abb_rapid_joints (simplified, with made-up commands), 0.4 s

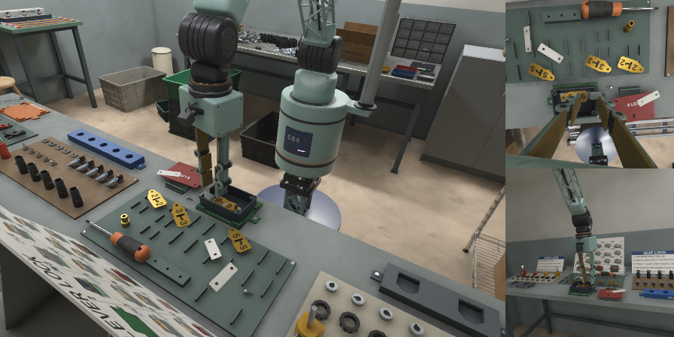R joints -3 35 108 -1 38 15, 753 30 921, -2 -1 -100, -21 -98 1, 43. Torso joints 69. Base. Camera 1242 421 1386, -72 -41 -56, -52 85 5
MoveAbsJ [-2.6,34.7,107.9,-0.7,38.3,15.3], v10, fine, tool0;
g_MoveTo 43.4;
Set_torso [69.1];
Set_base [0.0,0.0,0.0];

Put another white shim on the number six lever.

MoveAbsJ [6.3,35.1,106.8,-1.0,39.6,35.4], v300, fine, tool0;
g_MoveTo 26.9;
Set_base [0.0,0.1,0.0];
